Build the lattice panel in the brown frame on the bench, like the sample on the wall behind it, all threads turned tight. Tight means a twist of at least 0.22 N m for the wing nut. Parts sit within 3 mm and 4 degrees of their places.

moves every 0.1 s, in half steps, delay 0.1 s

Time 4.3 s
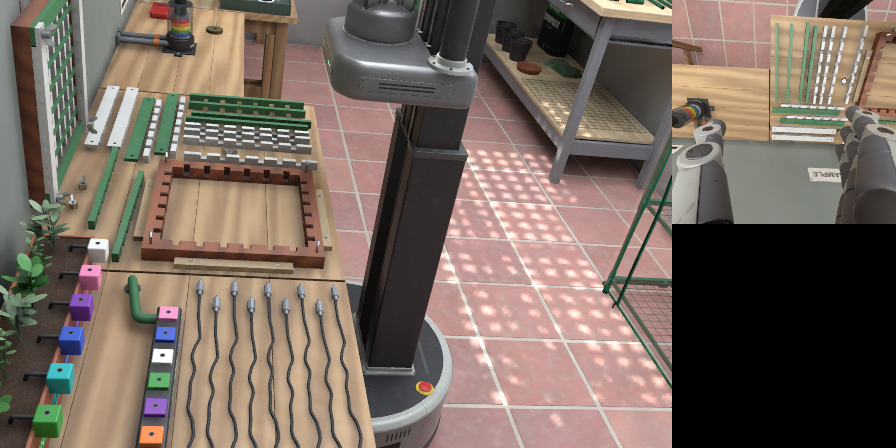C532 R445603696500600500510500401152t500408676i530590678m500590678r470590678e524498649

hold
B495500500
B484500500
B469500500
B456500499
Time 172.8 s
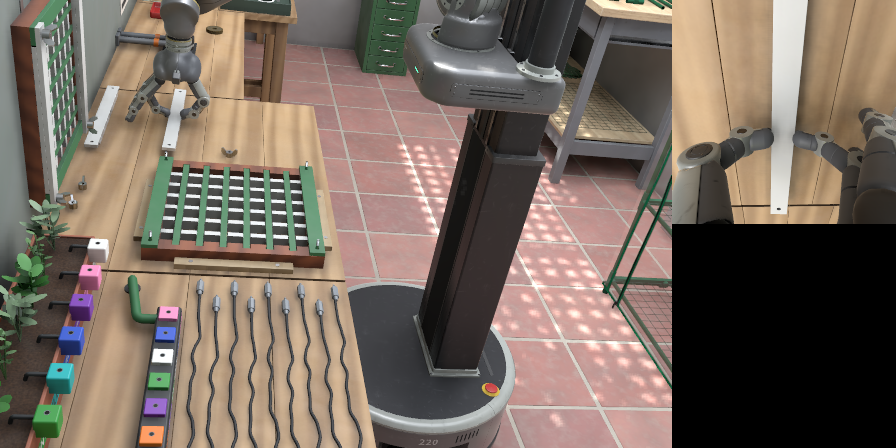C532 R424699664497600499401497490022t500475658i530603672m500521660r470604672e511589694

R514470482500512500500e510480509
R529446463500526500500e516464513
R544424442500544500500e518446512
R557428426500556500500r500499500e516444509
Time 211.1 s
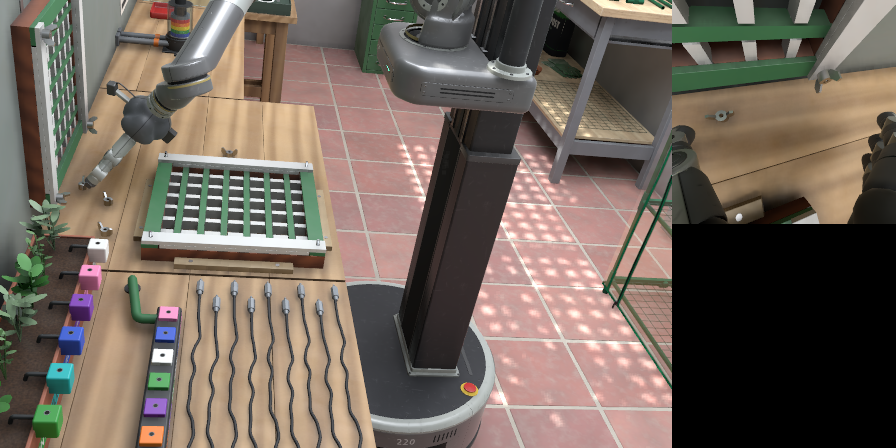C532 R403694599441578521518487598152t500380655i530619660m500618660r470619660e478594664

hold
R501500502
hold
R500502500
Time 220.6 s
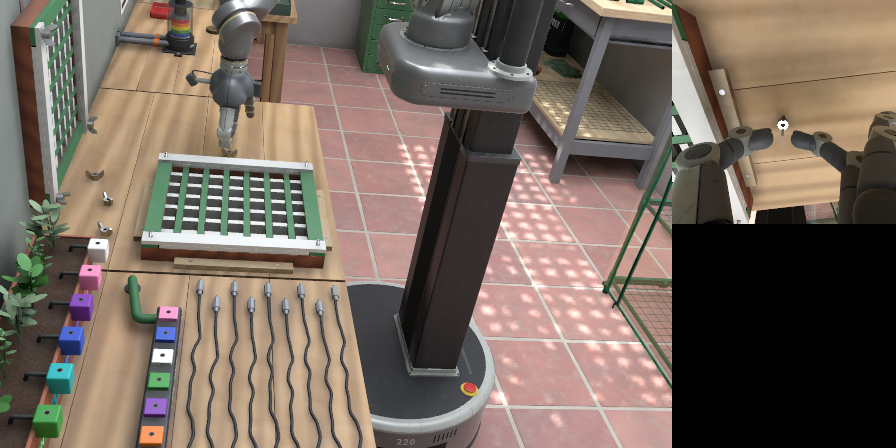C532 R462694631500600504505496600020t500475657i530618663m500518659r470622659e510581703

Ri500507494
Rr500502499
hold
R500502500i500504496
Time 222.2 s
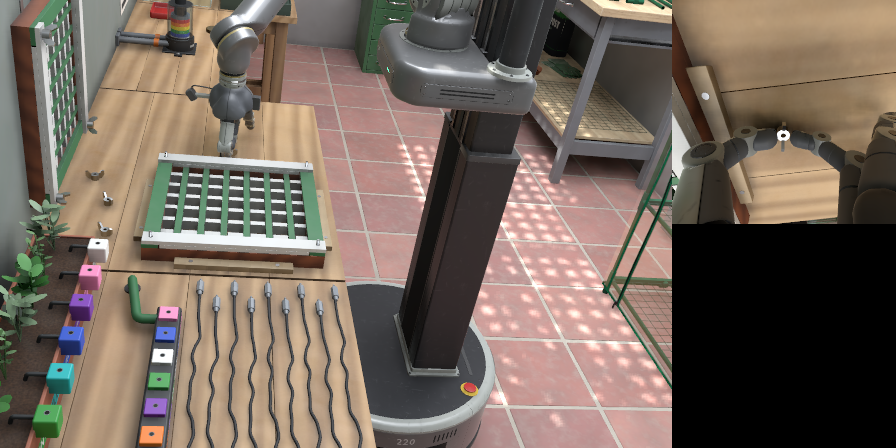C532 R462702631501600504505496600013t500481658i530622660m500517660r470625657e508588703

Rt500503500m500495500
Rt500499500m500499499
Rt500500499i500501499m500496498r500497502
Ri500498501r500494505
R500500500t500502499i500497503r500494505
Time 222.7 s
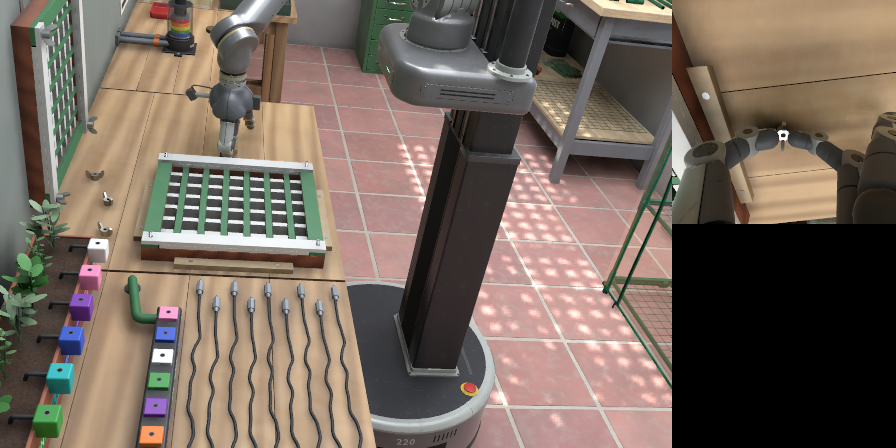C532 R462702631501600504505496600010t500482658i530621660m500514660r470624658e508588703

R500492500i500497502r500492506
R500486500r500492506
R500490500i500499501r500492505
R500496500t500503499i500495503r500493505
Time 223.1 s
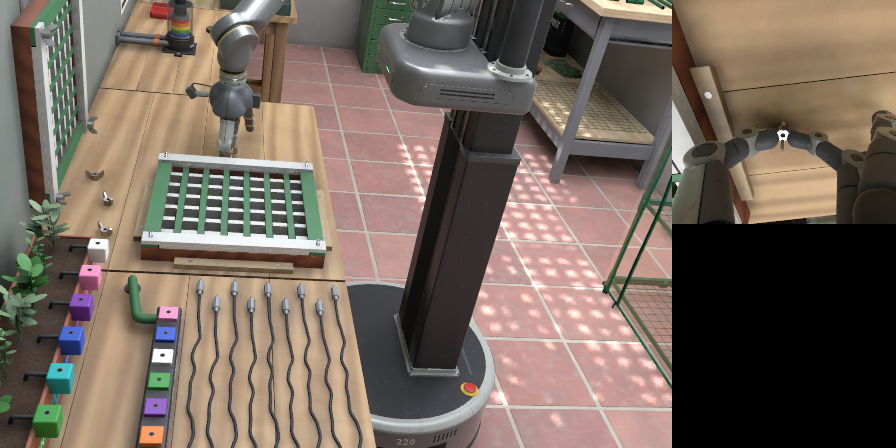C532 R462700631501600504505496600010t500481658i530616664m500514660r470615665e509586703

hold
Ri500498502
R501498497500498500500i500496502m500496498
R509482486500492500500
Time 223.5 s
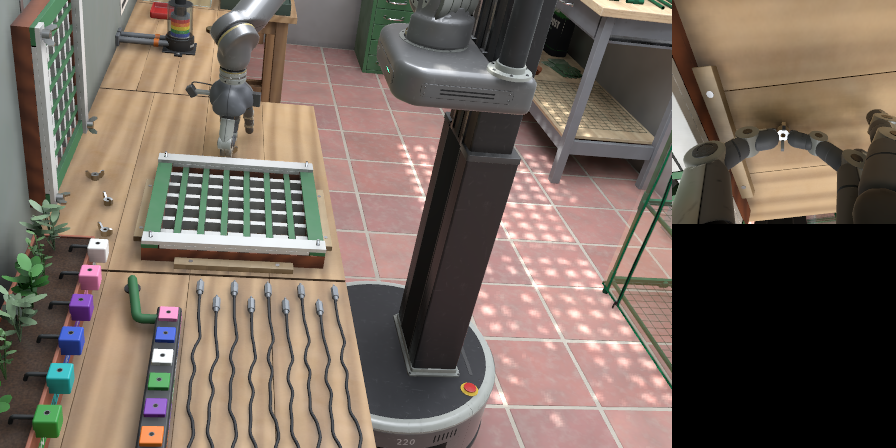C532 R462700631501600504505496600009t500482658i530612667m500514660r470609669e509586703

R517460468500482500500i500498501
R532438438500466500500i500499501
R546426414500454500500e468450467
R554442402500446500500e457464456
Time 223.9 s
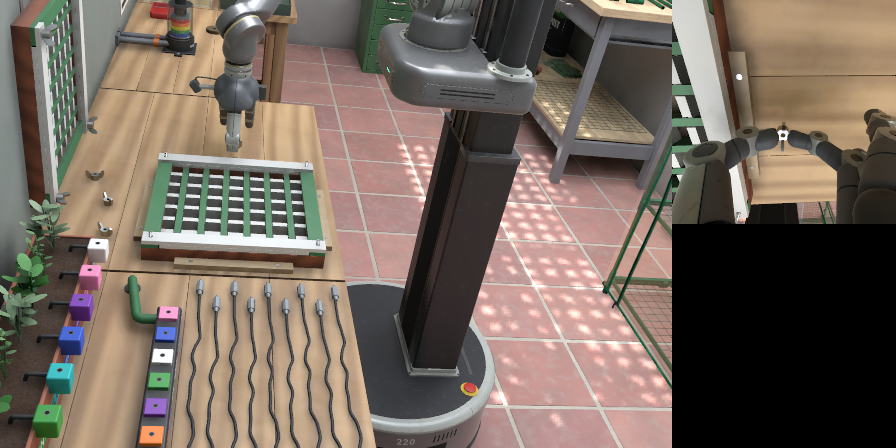C532 R466692623500600504490496599009t500482658i530609669m500514660r470608669e506579700

R555468397500444500500e443478443
R557488397499444498500e436490428
R556496395499442498500e433498421
R557500397499442498500e434502412
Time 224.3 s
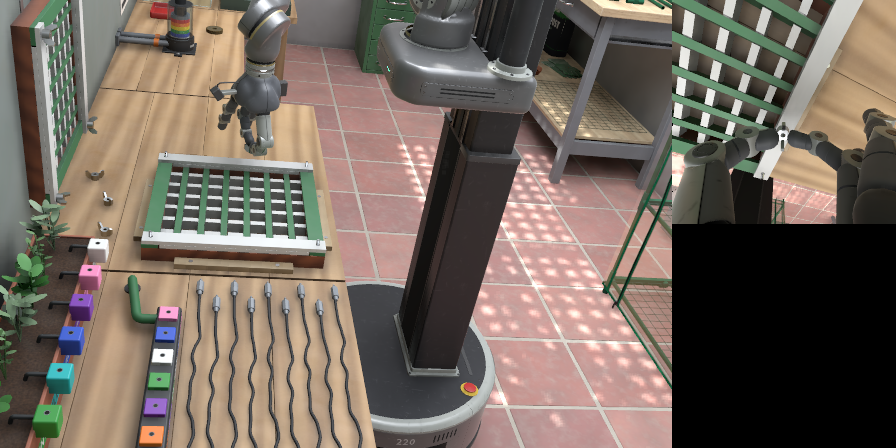C532 R479683601498600504450496586009t500482658i530608670m500514660r470608669e494573687

R557500397499444498500e437502404
R557500397497444499500e444506399
R557498397497442499500e451504390
R557500397498442501500e456504386
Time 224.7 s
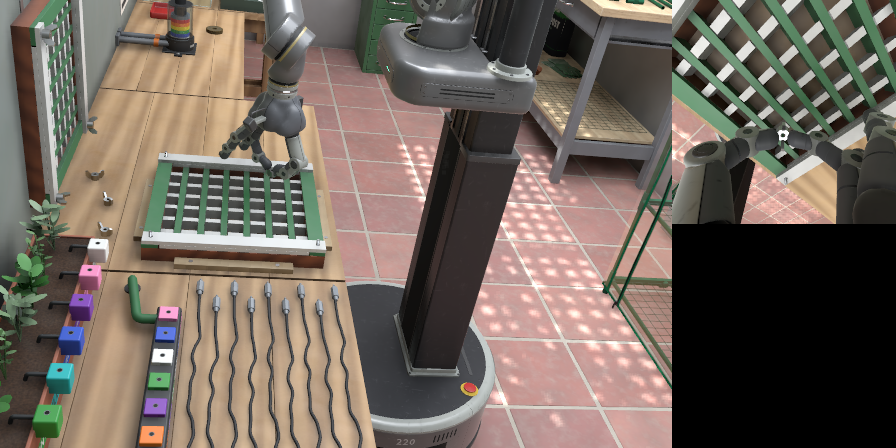C532 R491683577497600503417496556009t500482658i530608670m500514660r470608669e480574665

R556500395498444501500e465506381
R557500397499444498500e475504379
R557500397499444498500e484504380
R554504402497446499500e494506384
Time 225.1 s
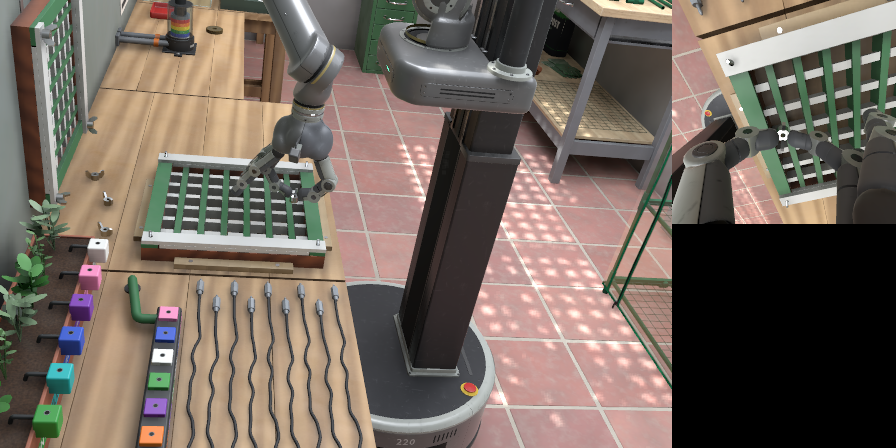C532 R504683554497600501401496514009t500482658i530608670m500514660r470608669e472574637

R549510410497450499500e501510392
R536512432500462500500e503510419
R523512459498476501500
R511506483497490499500
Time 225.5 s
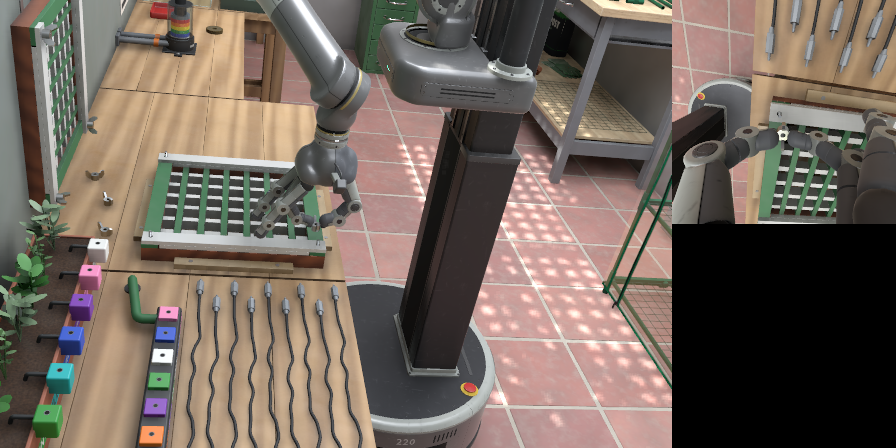C532 R515685534497600500403497477009t500482658i530608670m500514660r470608669e472576613

hold
R498500501
hold
hold
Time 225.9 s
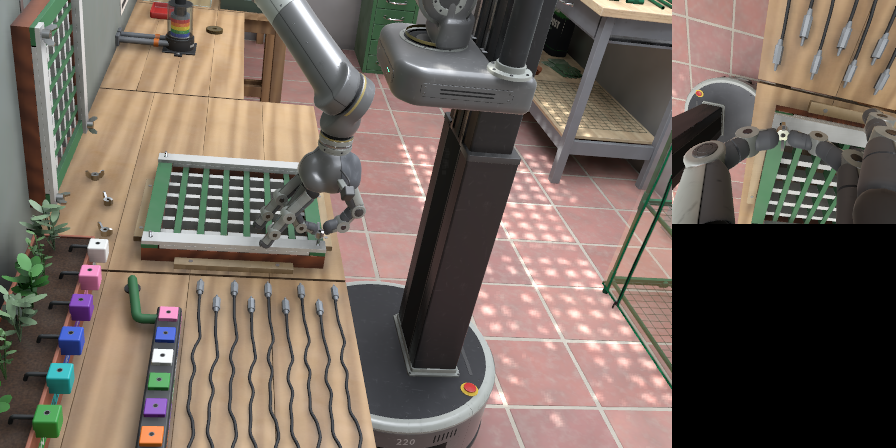C532 R516686532497600499404497472009t500482658i530608670m500514660r470608669e472577610

R501506502
R499512503501500502500
R498512501
R500510500
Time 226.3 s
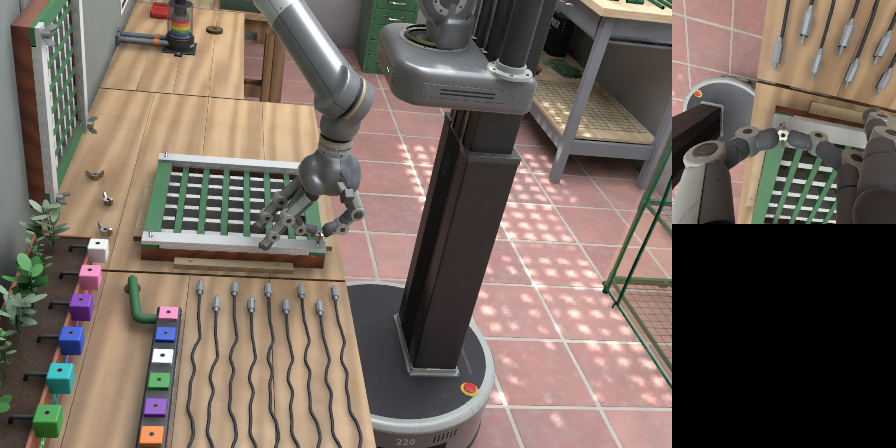C532 R516687532496600499404496473009t500482658i530608670m500514660r470608669e472577610

R501508502
R501508502
R500508500
R500508500
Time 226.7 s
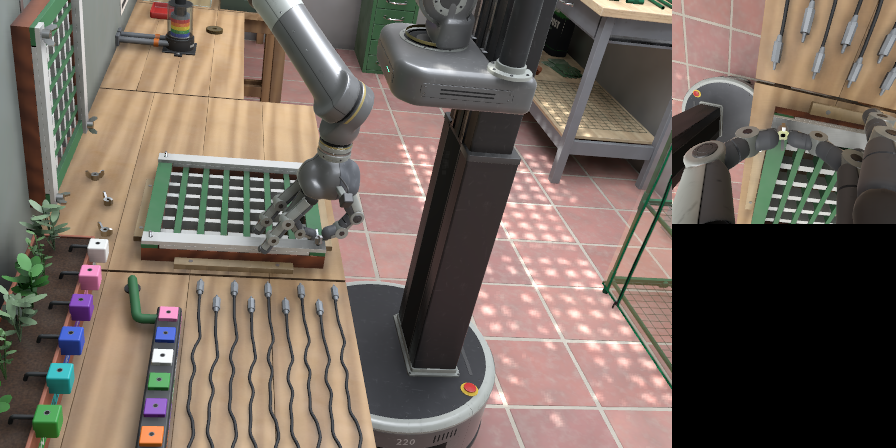C532 R516689532496600499404496473008t500482658i530608670m500514660r470608669e472578609

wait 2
R500500500t500502499m500497499
R500496500t500501500m500499500
R500488500t500499500m500501500
R500480500t500498500m500503500
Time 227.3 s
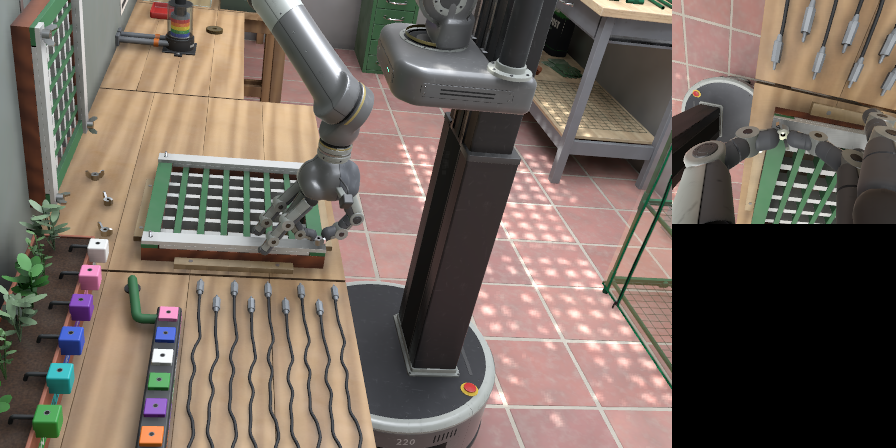C532 R516690532496600499404496473008t500482658i530608670m500514660r470608669e472579609

R500480500t500496500i500501499m500505500r500501499
R497482499t500488501i500509494m500513500r500508494
R483488496499500503500t500482502i500513491m500520502r500512491
R471496492t500481508i500513490m500523512r500513491
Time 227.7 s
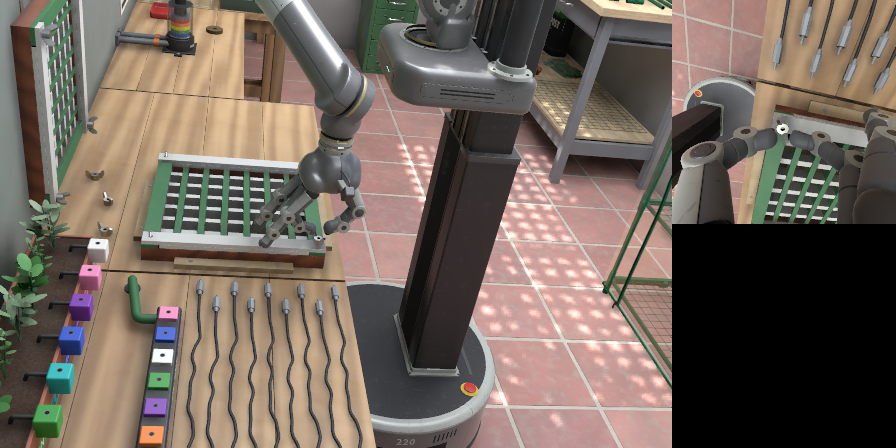C532 R516685532496600499404496472018t500478658i530610668m500519660r470610668e472576610

R478506487t500482512i500508493r500509493e498506501
R489512483500498500500t500488510i500504496m500510509r500505496e498516490
R487510466501492502500i500503497r500503498e501512476
R479504452501486502500t500497502i500503497
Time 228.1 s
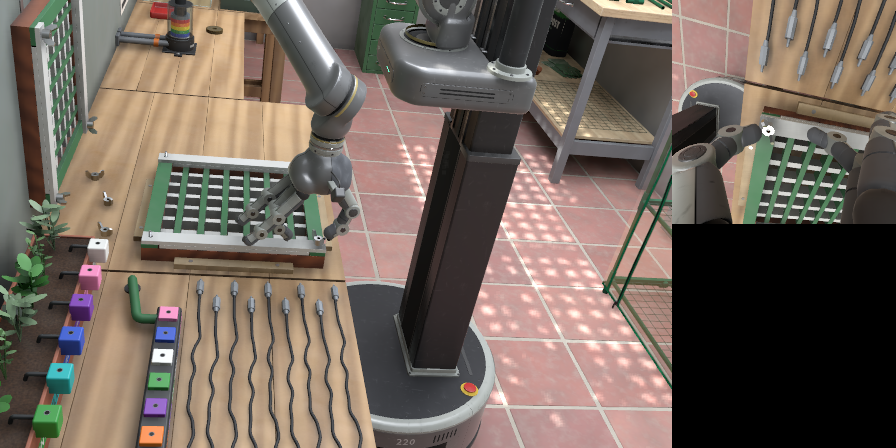C532 R511686529496600499404495472062t500457669i530619662m500542672r470623659e472577610

R464500462498482501500
R450500487498482501500t500503498i500506494
R453500518500482500500t500506496r500502498
R469500538500482500500t500508495
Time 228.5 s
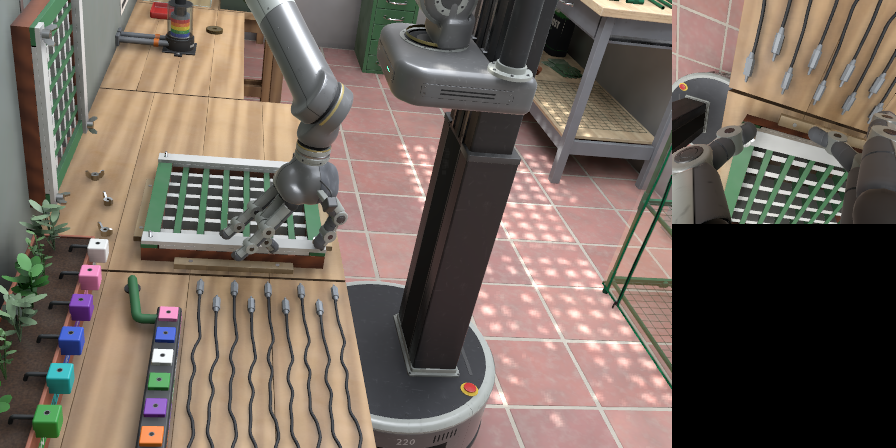C532 R504687522495600498408495460069t500451672i530618663m500543673r470623659e473576606

R499500548498482501500
R526500546498482501500e497494531
R546500525500482500500e500498504
R558502499502482499500t500497501e503498475
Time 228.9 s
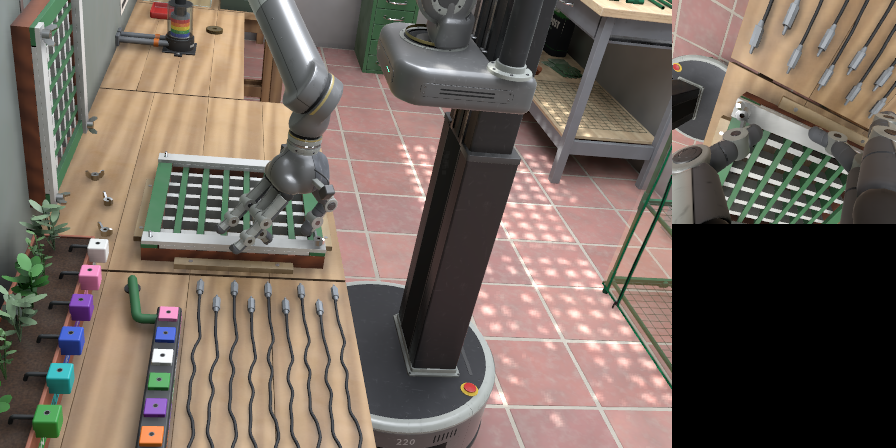C532 R503687531495600497415494448059t500461667i530619662m500543673r470623659e472574614

R551502472502480499500t500496503e507502452
R537500451500480500500t500495503e508508443
R510500443500482500500t500495503
R483500444500484500500
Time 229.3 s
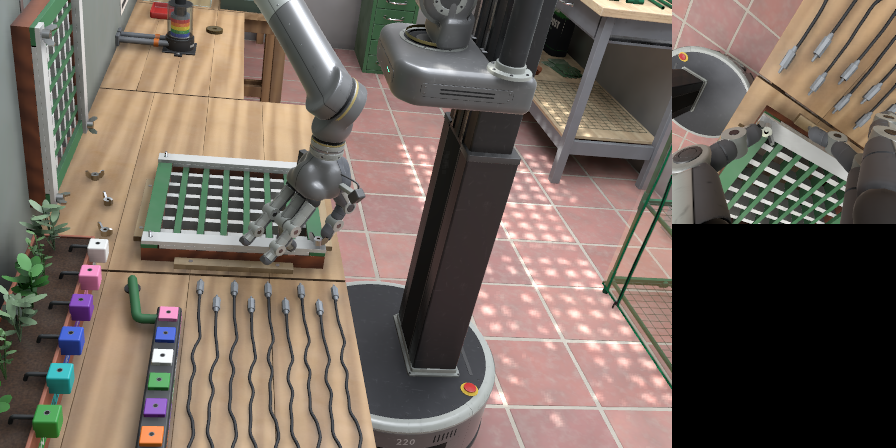C532 R513687526496600497424495436062t500458668i530619662m500543673r470623659e473574606

R461500466498484501500t500501501
R451500491498482501500t500503500
R459500520498482501500t500504499
R473500541500482500500t500505499e492492546
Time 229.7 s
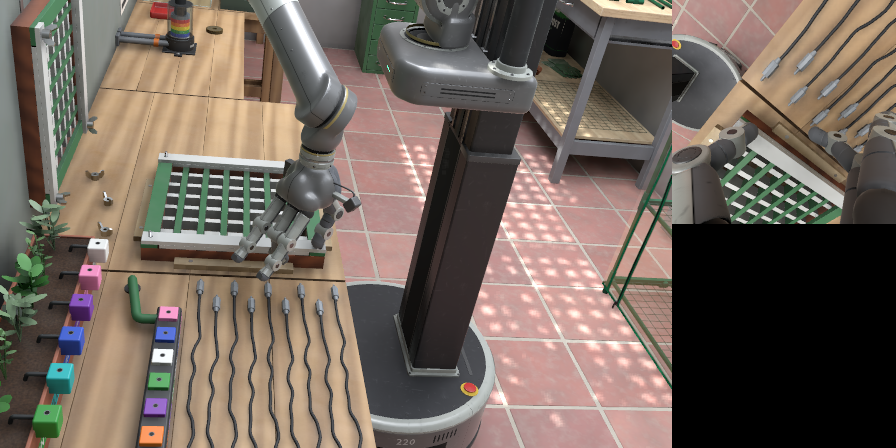C532 R507687518496600496433495426066t500454670i530619662m500543673r470623659e474574602

R502500549500482500500e493492543
R531500546500482500500e497490527
R552500525500482500500t500498501e502492499
R559502498500482500500t500496501e506500470
